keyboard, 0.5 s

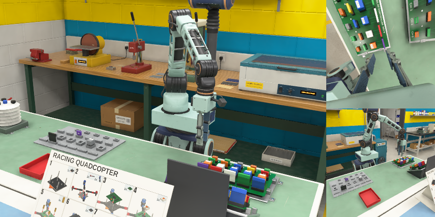R 165 567 1330, 0 100 -1, -48 -1 -87, 40. Base. Camera 744, 1 32 95, 100 -2 0

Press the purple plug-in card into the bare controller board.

> a9 r25 w49 z46
